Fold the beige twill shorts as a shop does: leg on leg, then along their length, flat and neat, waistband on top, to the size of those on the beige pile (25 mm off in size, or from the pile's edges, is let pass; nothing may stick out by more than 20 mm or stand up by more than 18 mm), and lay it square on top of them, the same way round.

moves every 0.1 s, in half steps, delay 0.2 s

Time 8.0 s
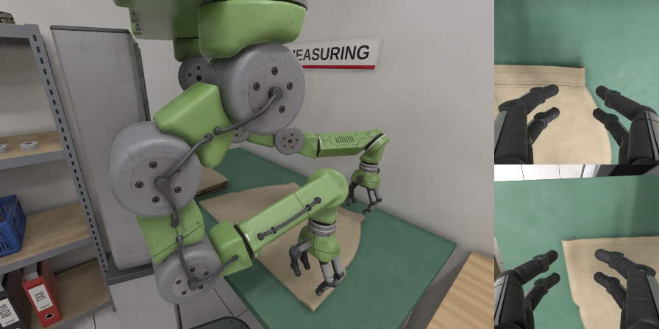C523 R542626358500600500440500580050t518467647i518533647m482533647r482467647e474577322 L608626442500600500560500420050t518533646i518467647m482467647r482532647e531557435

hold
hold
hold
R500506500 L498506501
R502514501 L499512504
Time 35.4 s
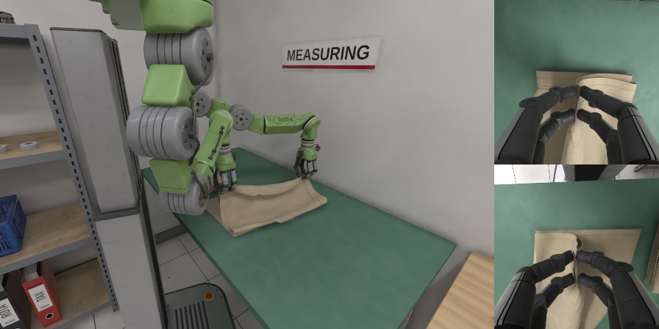C523 R478611446502600501440501580000t518491644i518507644m482508644r482492645e463573374 L568622500502600498560497420000t518509644i518493644m482492644r482507644e491550487

R475528528494500498500 L490510514499500498500
R475528528494498498500 L488512513496500499500
R477528529496498499500 L488512513
R478528527497500497500 L488512513497500497500
R478526527497500497500 L490512512
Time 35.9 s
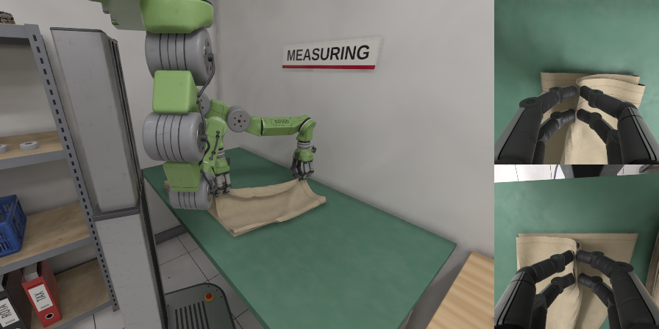C523 R471620455504600495440507580000t518491644i518507644m482508644r482492645e465576383 L565626504503600495560494420000t518509645i518493644m482492644r482507644e489552489

R478526525497500497500 L490512512497498497500
R480526526497500497500 L488514511
R481524524497500497500 L488514511497500497500
R481522522497500497500 L491512510
R482522520497500497500 L491510510499500498500
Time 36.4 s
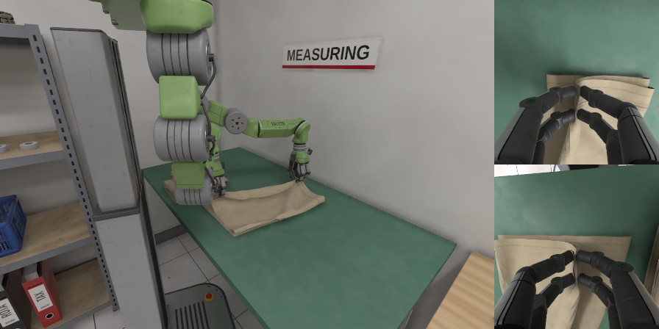C523 R467626461507599491440511579000t518491644i518507644m482508644r482492645e465578391 L563630507505600492560491420000t518509645i518493644m482492644r482508644e486555491

R484522518 L491510510497500497500
R484520518498500499500 L491512508
R485518516497500497500 L492510506499500498500
R486516513 L494508507499500498500
R488514511498500499500 L494508507
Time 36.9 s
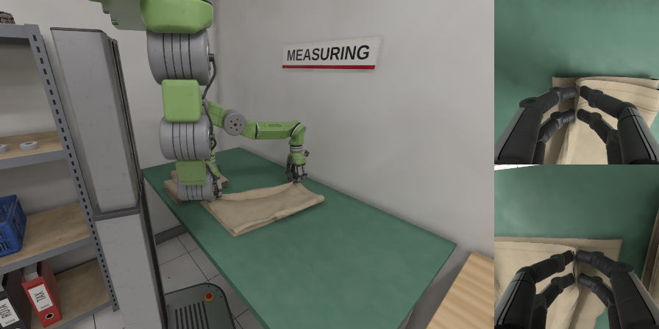C523 R463632467509599487441516579000t518491644i518507644m482508644r482491645e464578398 L561633510507599490559488421000t518509645i518493644m482492644r482508644e484557493

R489510509498500499500 L495506505498500499500
R495506505i500463473
hold
L499498498
hold
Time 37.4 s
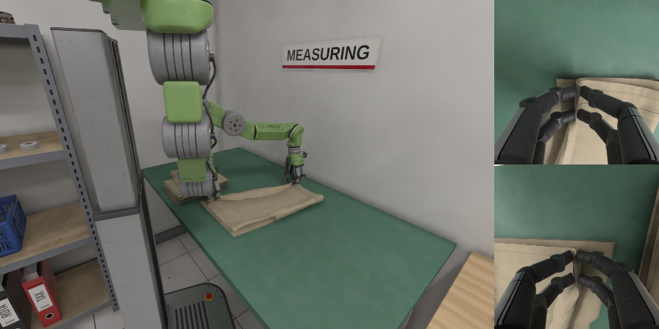C523 R461635469510599486441517579000t518491644i518507644m482508644r482491645e463578401 L560635511508599489559486421000t518509645i518493644m482492644r482508644e483557494

hold
hold
L501498498
R497500497 L501498496
hold
hold
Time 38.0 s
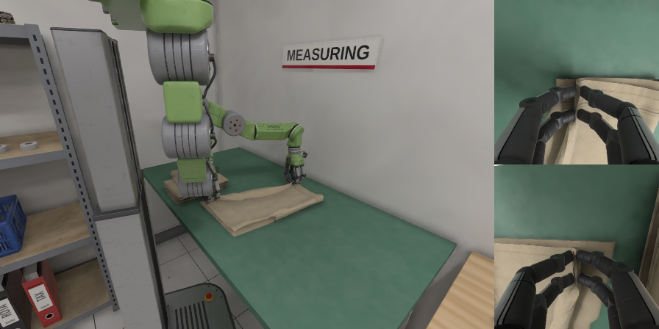C523 R461635469510599486441517579000t518491644i518507644m482508644r482491645e463578401 L560635511508599489559486421000t518509645i518493644m482492644r482508644e483557494

R499498498
hold
R499500498 L498500499
R496504501 L496502501499500498500
R491508502 L495504503
R491510502 L495508505499500498500
R491510502 L495508505497500497500
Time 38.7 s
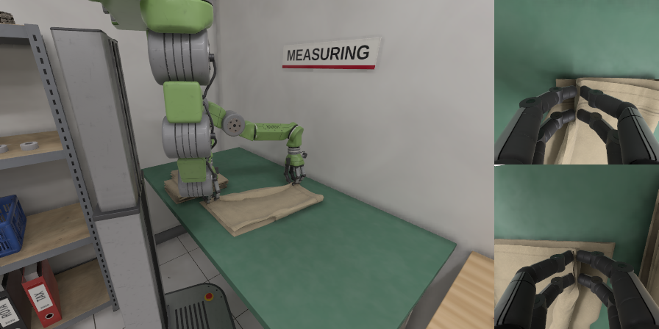C523 R460636469510599486441517579000t518491644i518507644m482508644r482491645e463578401 L560636511509599488559485421000t518509645i518493644m482492644r482508644e483558494

R491510502 L495506505
R491506502t500525485i500466476m500465476r500537474 L495504505t500475486i500534477m500535477r500465476
R493502504504500501500t500514493i500480489m500480489r500522488 L495500505502500501500t500486493i500519490m500520489r500479489
R493500504505500504500t500498500i500502500m500501500r500500499 L495498505503500503500t500502500i500498500m500499500r500501500
R493498504t500493502i500510502m500509502r500492501 L495496505505500504500t500507502i500490503m500491502r500509502
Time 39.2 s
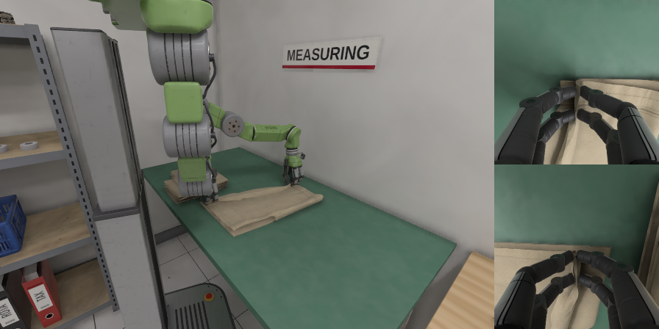C523 R459638470510599488441516579000t518490645i518507644m482508644r482491645e463578402 L558638513509599487559484421001t518510645i518493644m482492644r482508644e482559495

R495498505503500503500t500490502i500513502m500512502r500489501 L495496505505500504500t500510502i500487503m500488502r500513502
R495498505505500504500t501490502i500513502m500512502r500489501 L493498504505500504500i500488503m500489502r500512502
R495500505505500504500t500494501i500507501m500507501 L493498504i500493501r500507501
R495500505505500504500 L493498504503500503500t500502500
R495498505t500497500i500503500m500503500r500497500 L495496505505500504500t500504500i500496500m500497500r500504500
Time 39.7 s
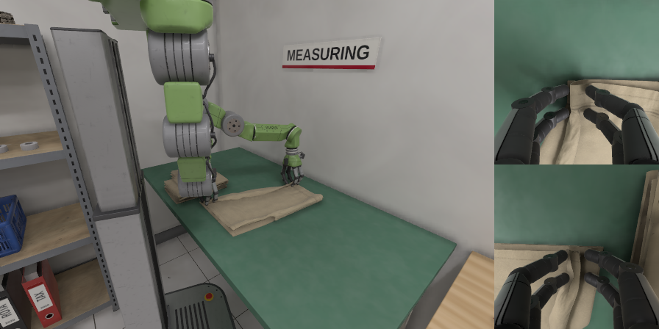C523 R457638472506599491440511580027t518479647i518521646m482521647r482479646e463579401 L557637515507599491559489420025t518520647i518480647m482479647r482520647e482558495

R495498505503500503500 L495496505505500504500m500497500r500503500
R495498505505500504500t500496500i500504500m500504500r500496500 L495498505505500504500t500504500i500496500m500496500r500504500
R495498505505500504500i500503500 L495498505t500503500r500503500
R495500503505500504500t500496500i500505500m500505500r500496500 L493498502503500503500t500504500i500496500m500495500r500504500
R495498505 L493498504505500504500r500504500
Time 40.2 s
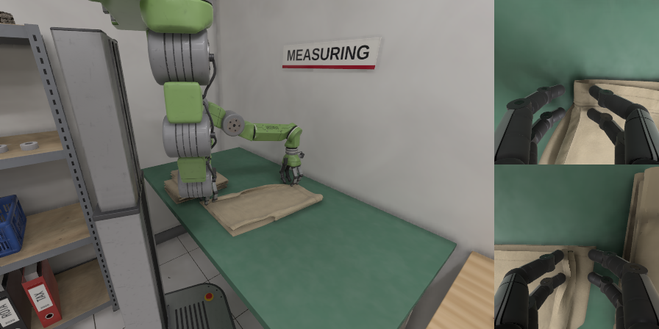C523 R456638474504600495440507580035t518474647i518525646m482525647r482474646e463579401 L556637517504600494560493420034t518525647i518475647m482475647r482525647e482558495

R495498505504500501500t500496500i500505500m500505500r500496500 L495496505505500504500t500504500i500496500m500496500r500504500
R493498504505500504500i500503500r500496500 L495496505503500503500t500503500i500496500m500497500r500504500
R493500504505500504500t500496500i500504500m500504500r500494500 L493498504503500503500t500504500i500496500m500496500r500504500
R495500505505500504500i500503500m500503500r500495500 L493498504505500504500t500503500i500496500m500496500r500504500
R495498503r500496500 L495498503
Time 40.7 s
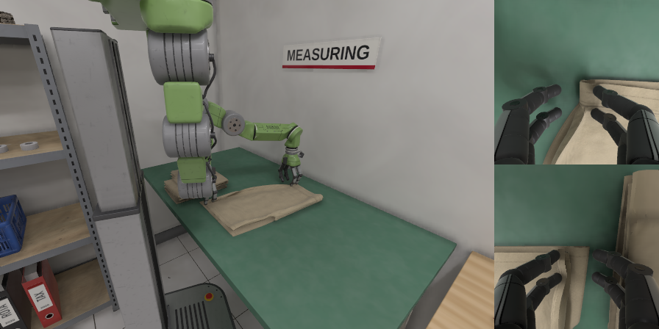C523 R454638476501600499440501580047t518468647i518531647m482531647r482468646e463579400 L554637519500600499560499420046t518531647i518469647m482469647r482531647e483557494

hold
Lt500501500
Rr500501500
hold
Rr500502500
hold
Rr500502500
hold
R499496498500498500500 L499494498500498500500
R501488498 L499486498500494500500
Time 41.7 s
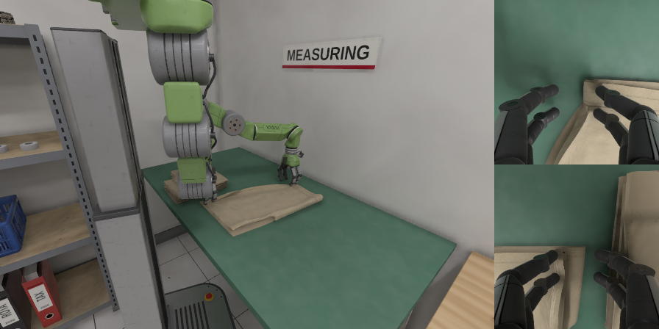C523 R454638476500600500440500580049t518467647i518532647m482532647r482467646e463579400 L554637519500600500560500420050t518533647i518467647m482467647r482533647e483557494

R501480496500496500500 L497480497502492501500
R502476494502494501500 L497478497500492500500
R502474494502494501500 L497476497500492500500
R504474495500494500500 L499474498500490500500
R501480496 L499480496500492500500
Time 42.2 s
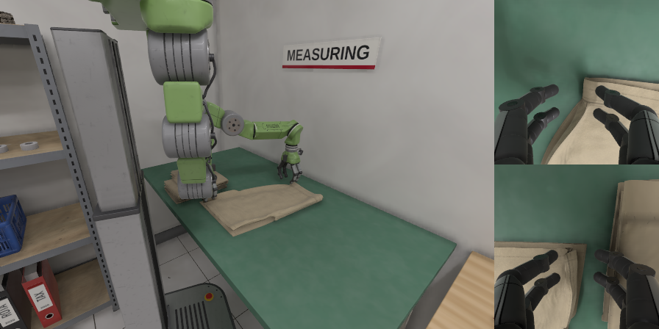C523 R455632475499600501436499577049t518467647i518533646m482532647r482467646e463579399 L554632519500600500566500425050t518533647i518467647m482467647r482533647e482557494

R501492498e499500502 Le502484501
Re499502502 L498496499e504474501
Re499504502 Le506472502
R499498498500498500500t500498500i500502500m500502500r500498500e499506502 Lt500502500i500498500m500498500r500502500e506474502
R501494496501494498500t500493500i500508500m500508500r500492500e500496500 L497492497500494500500t500507500i500492500m500493500r500507500e504488501
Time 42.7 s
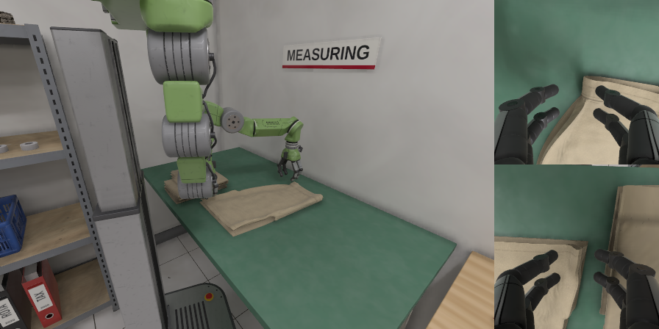C523 R455630475499600500435499576050t518467647i518533646m482533647r482467646e463579399 L554630519500600500567500426050t518533647i518467647m482467647r482533647e482553494

R504490495501492498500t500487500i500513500m500513500r500487500e501494498 L497486495500488500500t500513500i500487500m500487500r500513500e500492500
R506492493500484500500t500484500i500517500m500517500r500483500 L499486496500480500500t500516500i500484500m500483500r500516500
R506496493500474500500t500487500i500514500m500514500r500486500 L497490497500474500500t500513500i500486500m500486500r500514500
R507498491500468500500 L497490497502470501500i500491499
R509498492500468500500 L497492497502468501500i500496499
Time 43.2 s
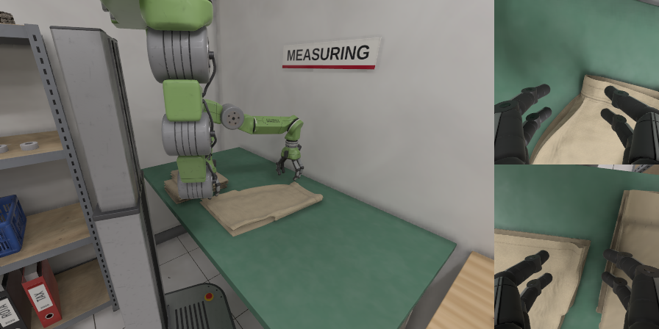C523 R456629475500600500426500567083t518450647i518549647m482549647r482451647e464579399 L553627519500600500577500436083t518550647i518451648m482451647r482549647e482551494

R510496495500468500500 L499490498500468500500
R510498493500466500500 L497490497500468500500
R510498493500466500500 L497490497500468500500
R512498493501466498500 L497492497500468500500
R513498491501466498500 L497492497500466500500
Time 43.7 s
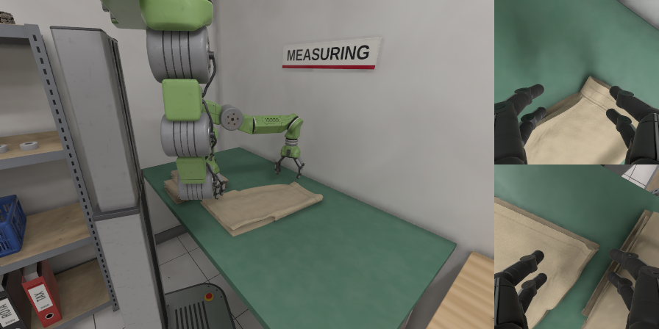C523 R460628473499600500408499538089t518448647i518553647m482553647r482447647e464579397 L553625519500600500594500465090t518553647i518447647m482447647r482553647e481551493

R515498492500466500500 L495494496500466500500
R515498492500464500500 L497492497500468500500
R515498492501464498500 L497492497500468500500
R517498492501466498500 L497494497500466500500
R519498493500468500500 L497496497502466501500
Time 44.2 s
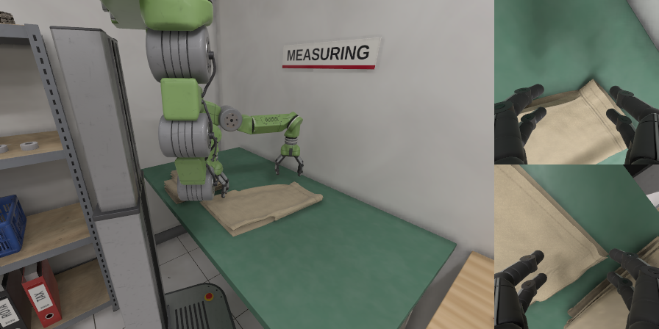C523 R464628471500600500400500506090t518447647i518553647m482553647r482447647e465578395 L552624518500600500600500496090t518553647i518447647m482447647r482553647e480552493

R519500493500468500500 L497494497502468501500
R517500492500468500500e501502496 L497496497500470500500e498496499
R517498492500468500500 L497496497500470500500
R519498493501468498500 L497496497500470500500
R519500493501470498500e501502496 L497496497500472500500e498496499
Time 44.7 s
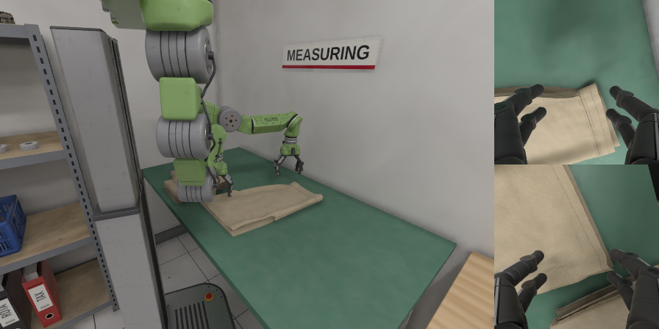C523 R469628470499600500403499475090t518447647i518553647m482553647r482447647e466579394 L552623518500600500596500526090t518553647i518447647m482447647r482553647e479553493

R517500492500472500500 L494498498500474500500
R517498492500474500500e502502499 L497498497500476500500e498492499
R517498492499476498500e501504498 L497498497500476500500e500486500
R516498494501478498500 L497496497500478500500
R514500494500480500500e501502498 L497496497500480500500e500492500
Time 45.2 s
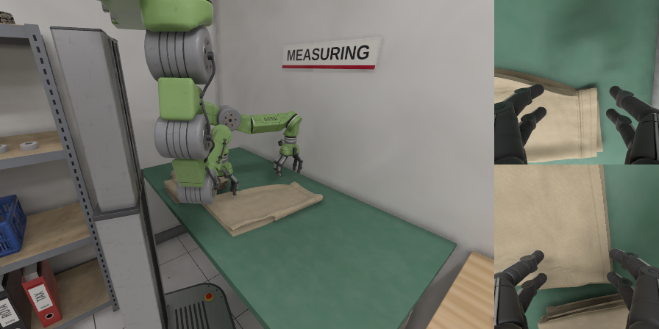C523 R474628468500600500412500452090t518447647i518553647m482553647r482447647e466579393 L551623518500600500587500549090t518553647i518447647m482447647r482553647e479551492

R512500493500482500500 L497498497500482500500
R512500495500484500500 L497498497500484500500
R507500498500490500500 L498498499500490500500
L498498499
hold
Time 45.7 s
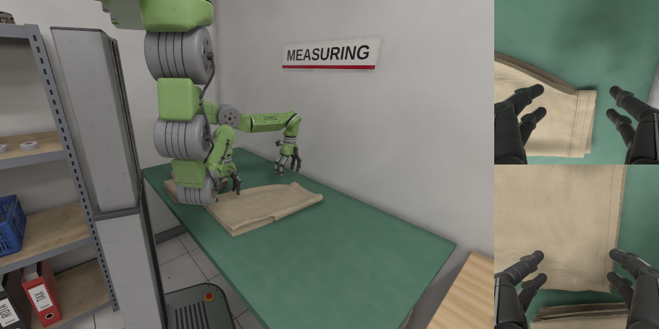C523 R477628467499600500420500440090t518447647i518553647m482553647r482447647e466579392 L551623517500600500580500560090t518553647i518447647m482447647r482553647e478550492

hold
R498508499
R498518501
R497524503
R496524507
R493524509
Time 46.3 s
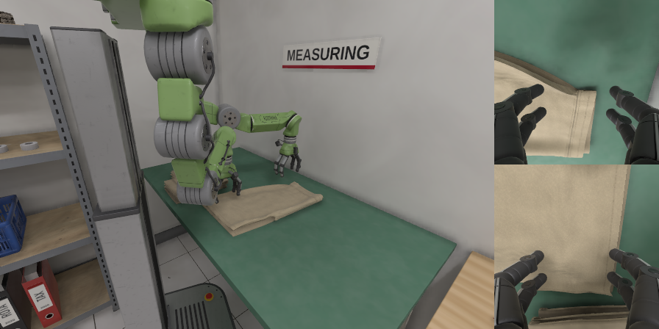C523 R477631468499600500420499440090t518447647i518553647m482553647r482447647e466580392 L551623518500600500580500560090t518553647i518447647m482447647r482553647e478550492

R493522510
R492518512
R492516514
R486512519
R483506522
